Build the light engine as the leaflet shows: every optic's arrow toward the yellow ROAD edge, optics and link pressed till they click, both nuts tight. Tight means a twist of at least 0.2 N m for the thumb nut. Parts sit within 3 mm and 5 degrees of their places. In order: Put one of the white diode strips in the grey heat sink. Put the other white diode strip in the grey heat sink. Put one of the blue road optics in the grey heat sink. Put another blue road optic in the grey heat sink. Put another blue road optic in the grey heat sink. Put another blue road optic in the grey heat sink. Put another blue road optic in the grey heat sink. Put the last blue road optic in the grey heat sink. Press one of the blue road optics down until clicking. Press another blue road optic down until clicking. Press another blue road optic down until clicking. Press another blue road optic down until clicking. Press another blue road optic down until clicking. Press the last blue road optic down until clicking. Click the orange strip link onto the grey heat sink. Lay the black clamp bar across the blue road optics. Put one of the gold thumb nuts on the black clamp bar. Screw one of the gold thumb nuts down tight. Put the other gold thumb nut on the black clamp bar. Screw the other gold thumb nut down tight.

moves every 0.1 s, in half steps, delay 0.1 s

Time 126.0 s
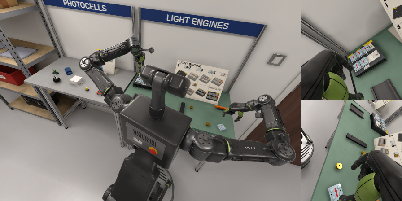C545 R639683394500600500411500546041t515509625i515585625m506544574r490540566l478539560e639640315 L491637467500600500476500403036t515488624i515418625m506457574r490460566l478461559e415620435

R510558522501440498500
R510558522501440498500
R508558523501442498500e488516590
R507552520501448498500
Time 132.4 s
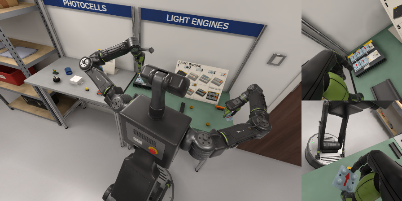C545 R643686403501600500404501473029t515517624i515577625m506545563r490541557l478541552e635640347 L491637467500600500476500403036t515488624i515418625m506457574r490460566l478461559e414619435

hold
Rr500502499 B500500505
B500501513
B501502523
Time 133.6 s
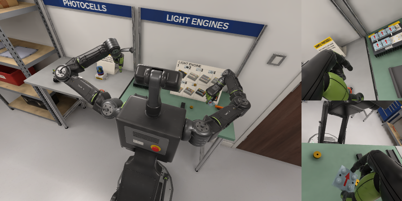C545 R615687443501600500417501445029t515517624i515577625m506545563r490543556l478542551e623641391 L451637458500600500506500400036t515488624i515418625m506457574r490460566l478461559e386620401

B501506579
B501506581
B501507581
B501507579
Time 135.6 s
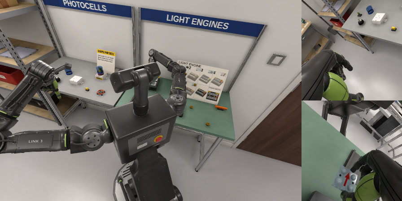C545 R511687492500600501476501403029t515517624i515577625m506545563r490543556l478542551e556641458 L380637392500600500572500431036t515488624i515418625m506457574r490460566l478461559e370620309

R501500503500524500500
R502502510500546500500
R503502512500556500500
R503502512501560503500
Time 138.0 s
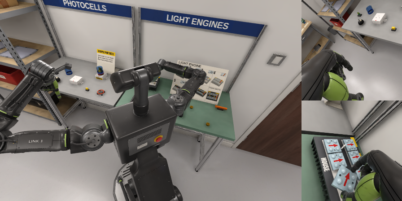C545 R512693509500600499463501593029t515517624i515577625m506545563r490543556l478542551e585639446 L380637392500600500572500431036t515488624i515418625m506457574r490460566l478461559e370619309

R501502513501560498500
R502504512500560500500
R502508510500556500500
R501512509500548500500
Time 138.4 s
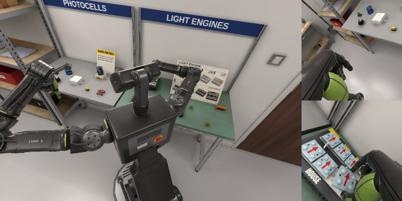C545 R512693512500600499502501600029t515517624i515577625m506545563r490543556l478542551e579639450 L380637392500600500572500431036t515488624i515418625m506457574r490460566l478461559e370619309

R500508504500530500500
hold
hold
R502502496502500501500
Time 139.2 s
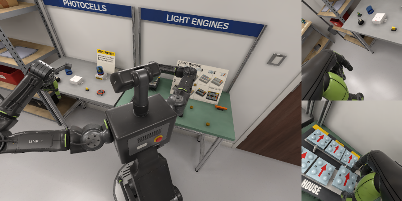C545 R512698513498600500526500597029t515517624i515577625m506545563r490543556l478542551e574641452 L380637391500600500572500431036t515488624i515418625m506457574r490460566l478461559e370620309

R501516498
R501510498
R501510498e500498500
R501506498
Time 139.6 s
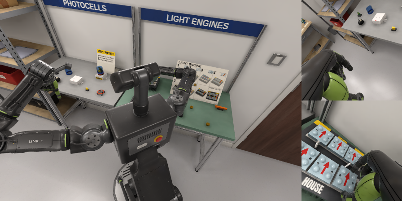C545 R512703513498600500525500597029t515517624i515577625m506545563r490543556l478542551e574643452 L380637392500600500572500431036t515488624i515418625m506457574r490460566l478461559e370620309

R501500498
hold
hold
Rt500508499i501492499
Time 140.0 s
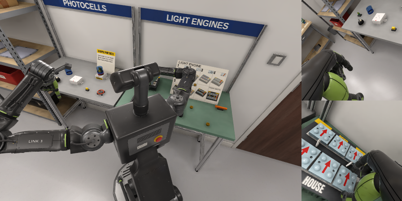C545 R512704513499600500525500597029t515517625i515577625m506545563r490543556l478542551e573642453 L380637392500600500572500431036t515488624i515418625m506457574r490460566l478461559e370619309

Rt500503500i500497500
Rt500499500i500501500
Rt500497500i500503500
Rt500496500i500504500
hold
Rt500497500m500499503r500498502l500499502
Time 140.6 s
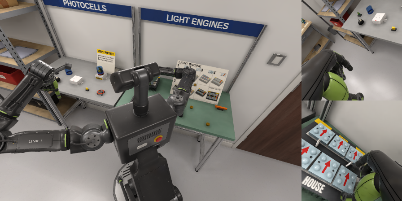C545 R512704513498600500525500597033t515514625i515580625m506545563r490543556l478542551e574642453 L380637392500600500572500431036t515488624i515418625m506457574r490460566l478461559e370619309

Rm500499507r500499504l500499503
R501496498m500498507r500498507l501498506
R501484498m500500506
R501468498m500500505r500500504l500500503
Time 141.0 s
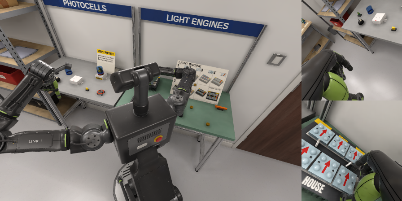C545 R512703513499600500525500597036t515512625i515582625m506543570r490541561l478540555e574642452 L380637392500600500572500431036t515488624i515418625m506457574r490460566l478461559e370620309

R501456498r500500502l500500502
R501456498r500500502l500500502
R501472498
R501490498r500500502
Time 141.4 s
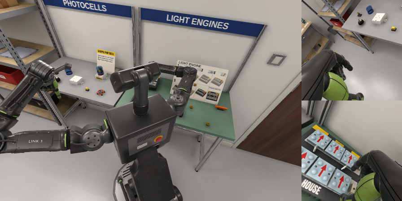C545 R512696513498600500525500597036t515512625i515582625m506543574r490541564l478540558e574640452 L380637392500600500572500431036t515488624i515418625m506457574r490460566l478461559e370619309

Rr500499501l500499501
Rr500499501
hold
Rt515507501i501510499m500500506r500500501
Rt542530493i504531494m498510531r499500517l501499504
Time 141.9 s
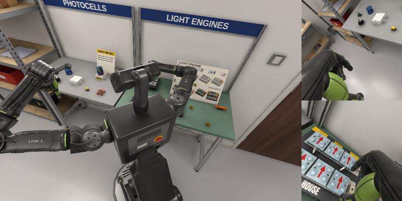C545 R512695513499600500525500597036t518512625i515584625m506543575r490540566l478539560e574640452 L380637392500600500572500431036t515488624i515418625m506457574r490460566l478461559e370619309

Rt554553477i507547483m497553551r496527548l497508529
Rt538569460i508546476m498597530r491578547l487543544
Rt502567454i509530479m500599497r493598517l478573528
Rt486544469m502562477r496576488l483572501
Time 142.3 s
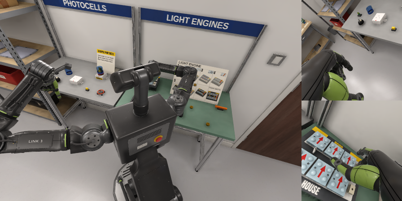C545 R512695513498600500525500597038t574571597i522633607m503613626r484586621l470558600e574640452 L380637392500600500572500431036t515488624i515418625m506457574r490460566l478461559e370619309

Rt489519486m501512492l492538489
Rt496502500i498494506m500496503r500509492l499511493
Rt497486510i491464525m499456519r501481512l500496502
Rt487472513i490430528m500413500r504433515l507466511
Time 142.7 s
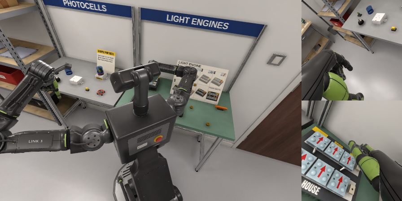C545 R512695513499600500525500597026t561600577i525637603m504644611r482640602l458614593e574640452 L380637392500600500572500431036t515488624i515418625m506457574r490460566l478461559e370619309

Rt475459508i494418517m502406465r507405483l516432494
Rt467456495i499441502m503440454r506425454l517432466
Ri501470496r504466450l507459457
Rt486485494i500492498l504490472
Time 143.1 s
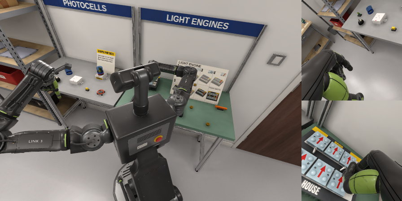C545 R512695513499600500525500597000t531556585i517553626m506545583r489542582l472541579e574640452 L380637392500600500572500431036t515488624i515418625m506457574r490460566l478461559e370619309

Rt495495498i500497499m500499494r500499491l504500491
R501496498503500499500t498498499i500497499m500500495l501500497
R498492495513500495500
R495490491525500491500
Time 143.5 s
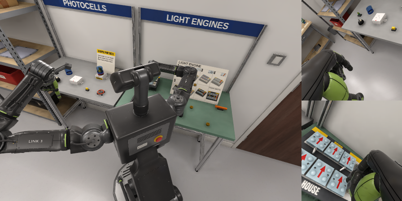C545 R512695513499600502526498597000t522545581i517548625m506544575r490540566l477538561e574640452 L380637392500600500572500431036t515488624i515418625m506457574r490460566l478461559e370619309

R493492491533500490500t499500500
R491496490533500490500t499500500
R494498493520500493500i500501500
hold
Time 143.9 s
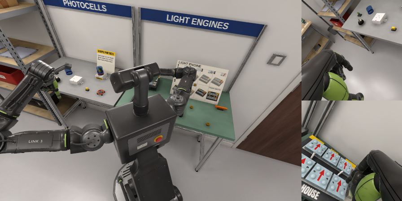C545 R511693512506597524524475594000t521544580i517547624m506544575r490540566l477538560e574641452 L380637391500600500572500431036t515488624i515418625m506457574r490460566l478461559e370619309

hold
R503518499e497500503
R501536498i500502501
R501536498
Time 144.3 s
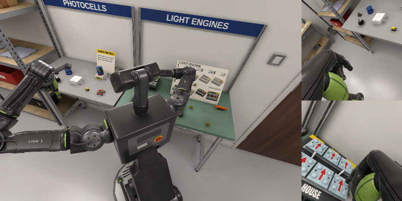C545 R511696512507597525524474593000t521544580i518546624m506544575r490540566l477538560e573641453 L380637392500600500572500431036t515488624i515418625m506457574r490460566l478461559e370619309

R501528498
R503524499
R503524499
R501522498
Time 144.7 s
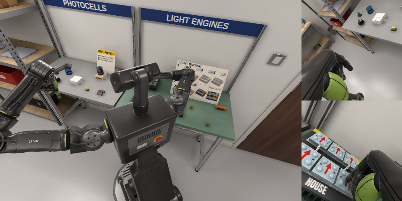C545 R511702513507596526524474593000t521544580i518547624m506544575r490540566l477538560e572644453 L380637392500600500572500431036t515488624i515418625m506457574r490460566l478461559e370619309

R502528496
R503528499i499500500
R503528499
hold
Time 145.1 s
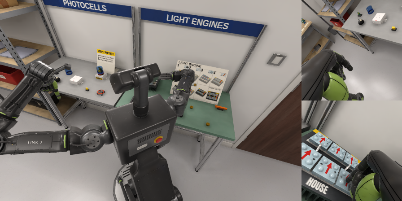C545 R510703512506596528525472593000t521544580i517548625m506544575r490540566l477538560e572645453 L380637391500600500572500431036t515488624i515418625m506457574r490460566l478461559e370619309

hold
R504530500
R504532500
R503534499
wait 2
R503514499
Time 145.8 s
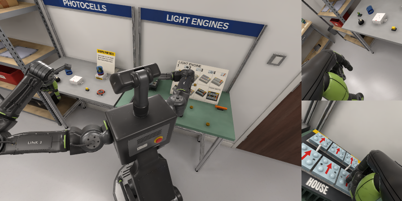C545 R510703512506596528525471593000t521544580i517548625m506544575r490540566l477538560e572645453 L380636390500600500572500431036t515488624i515418625m506457574r490460566l478461559e370619310

R502496501
R491478505e491482505
R475464507
R458468506
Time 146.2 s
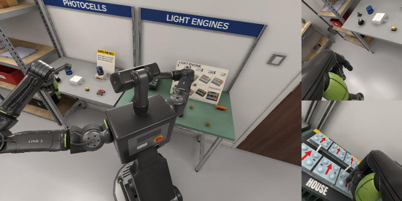C545 R509701513507597525524474593000t521544580i517548625m506544575r490540566l477538560e571643454 L380637392500600500573500431036t515488624i515418625m506457574r490460566l478461559e370620310

R449484508
R455500509
R468510508
R485518504
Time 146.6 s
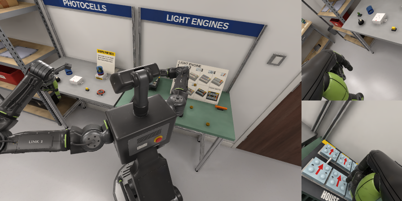C545 R499698515507597525524474593000t521544580i517548625m506544575r490540566l477538560e562642457 L380637391500600500573500431036t515488624i515418625m506457574r490460566l478461559e370620309

R498522499
R502524496
R503524499
R501526498
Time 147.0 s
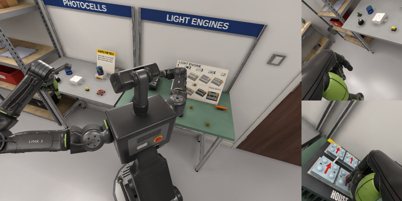C545 R497702516507596526525473593000t521544580i517548624m506544575r490540566l477538560e559645457 L380637391500600500572500431036t515488624i515418625m506457574r490460566l478461559e370620309

R501534498
R503534499
hold
hold
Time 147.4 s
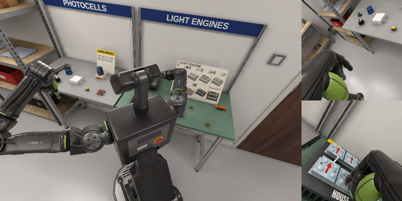C545 R497703515506596528525472593000t521544580i517548625m506544575r490540566l477538560e559646457 L380636390500600500572500431036t515488624i515418625m506457574r490460566l478461559e370620310

R504514502e500494500
R499496502
R489478506i500499500
R475464507
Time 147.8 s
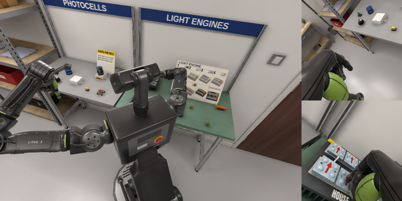C545 R497702516507597525524474593000t521544580i517548625m506544575r490540566l477538560e558644458 L380637392500600500572500431036t515488624i515418625m506457574r490460566l478461559e370620309

R460468507
R451484507
R457500510
R468510508
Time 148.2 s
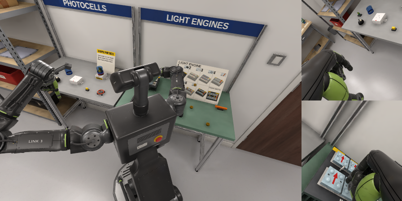C545 R487698518507597525524474593000t521544580i517547624m506544575r490540566l477538560e549644459 L380637391500600500573500431036t515488624i515418625m506457574r490460566l478461559e370620309

R483518504
R498524499e491506501
R505524498
R503522499
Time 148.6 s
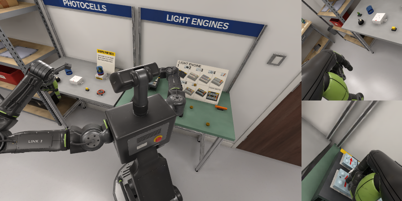C545 R484702519507597525524474593000t521544580i517547624m506544575r490540566l477538560e546645459 L380637392500600500572500431036t515488624i515418625m506457574r490460566l478461559e370620309

R501526498
R503534499
R503534499i500502501
hold
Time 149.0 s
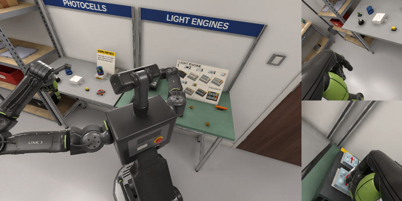C545 R484703519506596527525472593000t521544580i517547624m506544575r490540566l477538560e546646459 L380636390500600500572500431036t515488624i515418625m506457574r490460566l478461559e370620310

hold
hold
R502514501
R503496503
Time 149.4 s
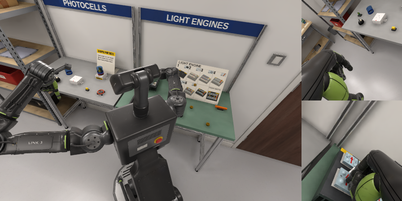C545 R484703519506596527525473593000t521544580i517549625m506544575r490540566l477538560e546646459 L380637391500600500572500431036t515488624i515418625m506457574r490460566l478461559e370620310

R507478520
R512464538
R519470556i500499500
R523486569e484494502
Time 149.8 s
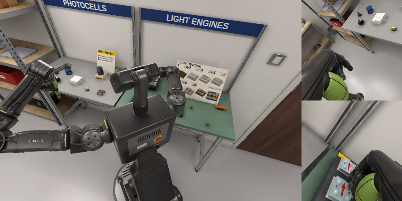C545 R485699525507597525524474593000t521544580i517549625m506544575r490540566l477538560e546644459 L379637392500600499573500431036t515488624i515418625m506457574r490460566l478461559e370620310

R519500562
R515508546
R509518524
R504524506
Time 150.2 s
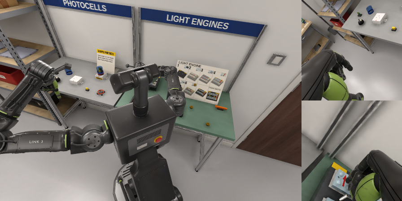C545 R489700537507597525525475594000t521544580i518547624m506544575r490540566l477538560e543645459 L380637392500600500573500431036t515488624i515418625m506457574r490460566l478461559e370620310

R501524498
R501522498
R502528496
R502534496
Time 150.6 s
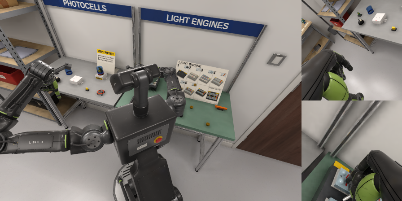C545 R489703537506596526525473593000t521544580i517547624m506544575r490540566l477538560e542647459 L380636391500600500572500431036t515488624i515418625m506457574r490460566l478461559e370620310

R503536499i500501500
Ri499502501
hold
hold
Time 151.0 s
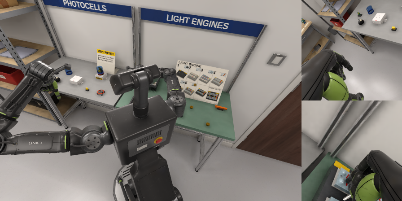C545 R489703537506596527525472593000t521544580i517547624m506544575r490540566l477538560e542648459 L380636391500600500572500431036t515488624i515418625m506457574r490460566l478461559e370620310

R503516499
R504498500
R516480498
R529464493i500499500
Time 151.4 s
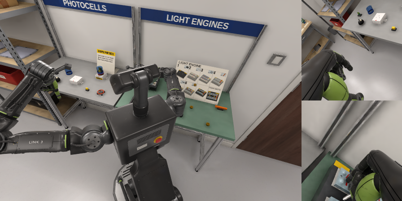C545 R489702537507597525524474593000t521544580i517549625m506544575r490540566l477538560e542647459 L380637392500600500573500431036t515488624i515418625m506457574r490460566l478461559e370620310

R546468485i500499500
R555484482
R549500486
R534510491
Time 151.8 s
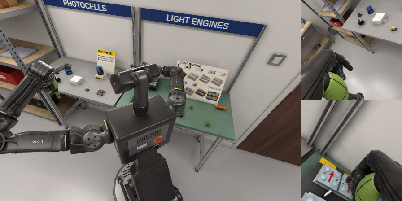C545 R499698535507596526524474593000t521544580i517548625m506544575r490540566l477538560e553645459 L380636391500600500572500431036t515488624i515418625m506457574r490460566l478461559e370620310

R518520494
R505526498e497504501
R503526499
R502522496
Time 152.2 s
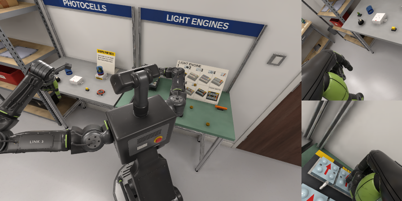C545 R502702534507596525524474593000t521544580i517548624m506544575r490540566l477538560e556646458 L380637392500600500573500431036t515488624i515418625m506457574r490460566l478461559e370620310

R502528496
R503536497
hold
R504534500
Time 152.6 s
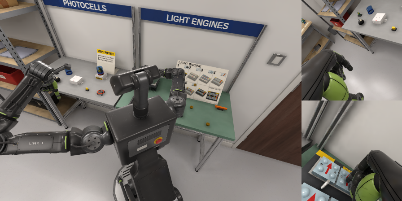C545 R502703534506596527525472593000t521544580i517549625m506544575r490540566l477538560e556647458 L380636390500600500573500431036t515488624i515418625m506457574r490460566l478461559e370620310

Ri500498499
hold
R504532500
R503516499i500500501
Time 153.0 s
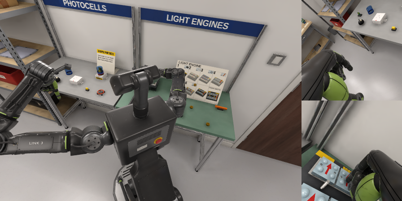C545 R502703534506596528525472593000t521544580i517548625m506544575r490540566l477538560e556647458 L380637391500600500572500431036t515488624i515418625m506457574r490460566l478461559e370620310

R505498498i500501501
R517480496i500499500
R529464493i500497499
R543470486i500498500
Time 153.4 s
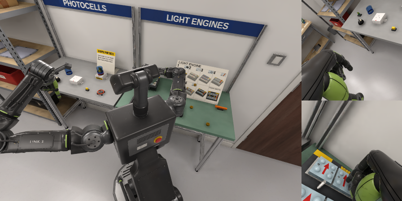C545 R504701534507597525524474593000t521544580i517549625m506544575r490540566l477538560e558646458 L380637392500600499572500431036t515488624i515418625m506457574r490460566l478461559e370621310

R555486482
R549500486i500501500e543492486
R534508491
R517518496
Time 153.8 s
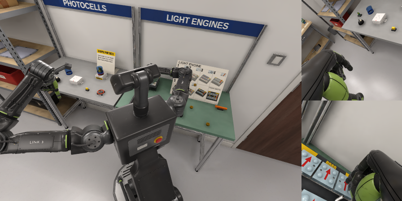C545 R515699531506596525524474593000t521544580i518546624m506544575r490540566l477538560e569643454 L380636391500600500572500431036t515488624i515418625m506457574r490460566l478461559e370620310

R506526496i500502501
R501524498i500502501
R501524498
R502528496i499502501
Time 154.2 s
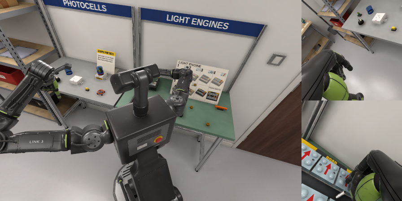C545 R515703531506596526525473593000t521544580i518546624m506544575r490540566l477538560e569645454 L380637391500600500572500431036t515488624i515418625m506457574r490460566l478461559e370620310

R501536498
R503536499i499502501
hold
hold
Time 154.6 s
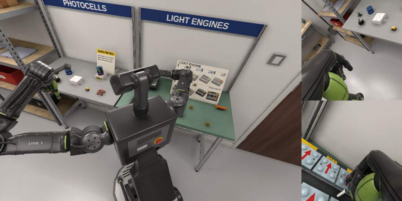C545 R515703530506596528525472593000t521544580i517548624m506544575r490540566l477538560e569646454 L380636390500600500572500431036t515488624i515418625m506457574r490460566l478461559e370620310

hold
R502514501
R502494501
R503478503
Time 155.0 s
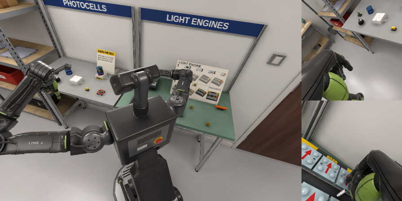C545 R515703530506596526524473593000t521544580i517549625m506544575r490540566l477538560e569646454 L380637391500600500573500431036t515488624i515418625m506457574r490460566l478461559e370620310

R503464497
R507456475i500499500e518478494
R510456450e530478487
R517472425e544486479
